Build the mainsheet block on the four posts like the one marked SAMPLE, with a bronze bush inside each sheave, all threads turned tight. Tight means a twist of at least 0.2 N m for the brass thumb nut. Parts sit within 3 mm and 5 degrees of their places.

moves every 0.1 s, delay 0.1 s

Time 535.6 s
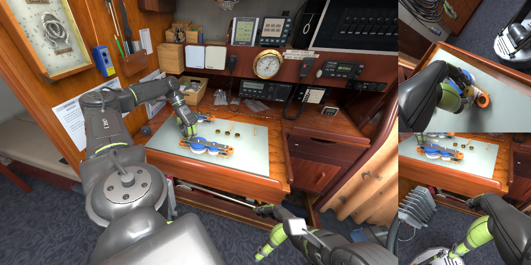C539 R540615291449586505529511595096t515488623i521606624m504606625r487607622l472604602e558626211 L488613387501600500417500556024t514473625i524434625m507435624r490457556l478458551e429555339 E559538

L499499499500446500500r500501504l500501503
L499499499501450500500t500501500r500502507l501502505
L500499499501454500500l500500503e478487474
L500499499501461500500r500500503l500500503
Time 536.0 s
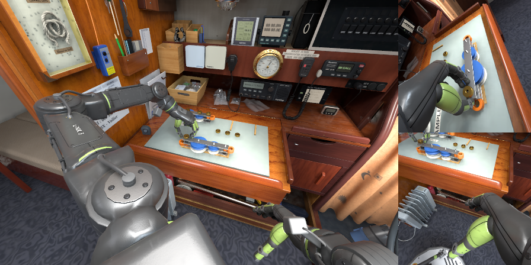C539 R540615292449586505529511595096t515488623i521606624m504606625r487607622l472604602e558626212 L487613387500600500402500483031t515477625i524430625m507431625r490459562l478460556e416550327 E559538

L500499499500466500500r500500502l500500502
L501499499500470500500r500500502
L501499499500472499500
L501499499500474499500r500501501l501500501
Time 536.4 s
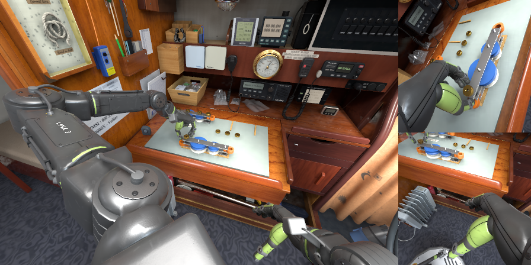C539 R540615292449586505529511595096t515488623i521606624m504606625r487607622l472604602e558626211 L487614387500600500421500438031t515477625i524430625m507431625r490459565l478460558e415542323 E559538

L501499499500475500500e501494500
L501499499500472500500
L501499499500468500500l500501501
L501499499500463500500
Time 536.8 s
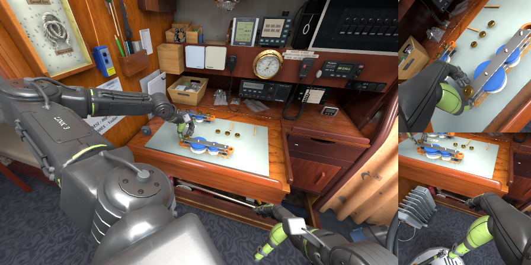C539 R540615292449586506529511595096t515488623i521606624m504606625r487607622l472604602e558626211 L487614386500600500451500413031t515477625i524430625m507431625r490460566l479460559e416541324 E559538

L501498500500458500500t500494500i500505500m500505500
L501499500500452500500
L501500500500450500500t500494500i500505500m500505500e525520530
L501500499501454500500i499501500m500501500
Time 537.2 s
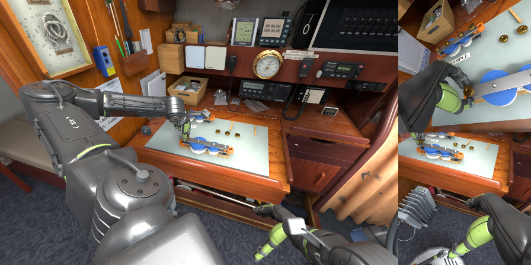C539 R540615292449586505529511595096t515488623i521606624m504606625r487607622l472604602e558626212 L487614386501600500513500401022t515472625i524434625m507435625r490460566l479461560e423547333 E559538

L501500499500468501500t501493498i499503499m500502499r500500499l500499499
L501500499499499501500t502487496i499506498m499505498r500500497l501500497
L500499500499527501500t502485495i499507498m499506497
L499499499500544500500r500500497l501499497
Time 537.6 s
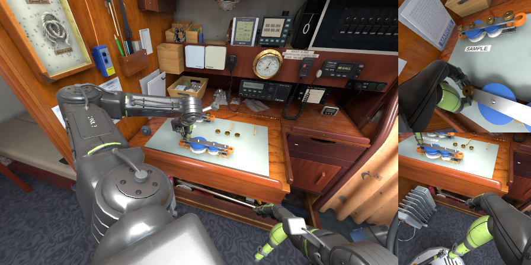C539 R540615292449586505529511595096t515488623i521606624m504606625r487607622l472604602e558626211 L487614386500600500537500407018t515469624i524436625m506437625r490460564l479461558e424547335 E559538

L500499499500550500500t501485495i499507498m500505498r500500497l501499497e472485469
L500499499500549500500i499508498
L501499499500543499500i499510498m500506499r500500497l500500498
L501499499500537499500t500486496i499510497m500506498r500500497l500500498
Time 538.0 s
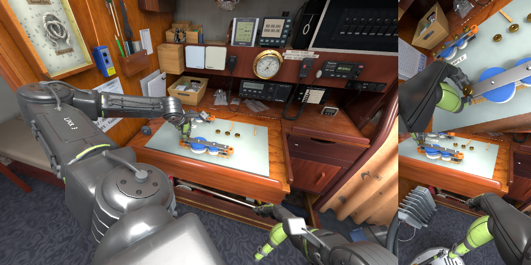C539 R540615292449586506529511595096t515488623i521606624m504606625r487607622l472604602e558626211 L487614386500600500469500405017t515468623i524435625m506437624r490460561l479460555e416542325 E559538

L501499499500532499500
L501499499500528500500r500499498l500499498e500498499
L501499500500526500500t501488497i499508498m500505498
L501499500500525500500t501491498i499506499m500503499
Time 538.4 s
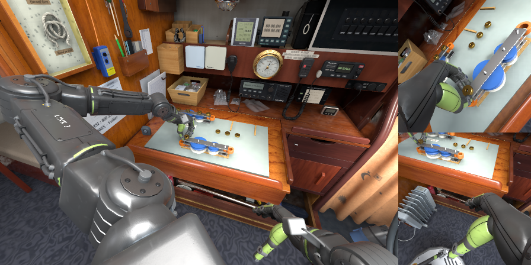C539 R540615292449586505529511595096t515488623i521606624m504606625r487607622l472604602e558626211 L487614387500600500430500428017t514469624i524436625m506438624r491460558l479460552e416540323 E559538

L501499499500526500500r499499499l500499499
L502499499500530500500
L502499499500534500500
L502499499501540500500t501492498r500499499
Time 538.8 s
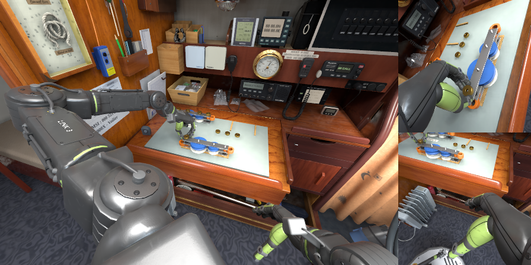C539 R540615292449586506529511595096t515488623i521606624m504606625r487607622l472604602e558626211 L487614387500600500407500462018t514469624i524436626m506437625r490459557l478458551e416548326 E559538

L502499499501545500500i499505498m500502499
L502499499500549500500t501493498r500498499
L502499498500553500500t501492498
L501499498500555501500t501490497m500503499
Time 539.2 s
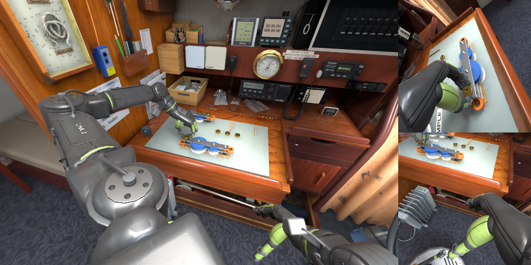C539 R540615291449586506529511595096t515488623i521606624m504606625r487607622l472604602e558626211 L487614387501600500404501528018t514470624i524436625m506438624r490457556l478458551e427554337 E559538

L501498498500553501500t501485495i499507498m500504498
L501498498500547501500t501484495m500505498
L501499498500537500500t501484495i499508498
L501498498500521500500t501484495m500505498
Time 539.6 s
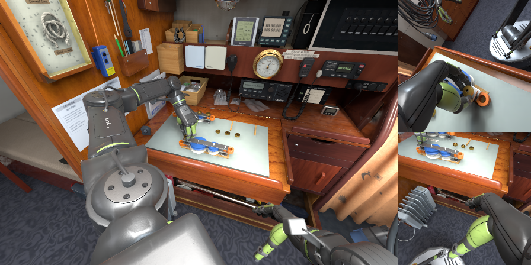C539 R540615291449586505529511595096t515488623i521606624m504606625r487607622l472604602e558626211 L488614386502600500452501588017t514469624i524437625m506439624r490457556l478458551e441556347 E559538

L500498498
Li498509497
hold
L500498498501495501500t501489497i499506498m500503499
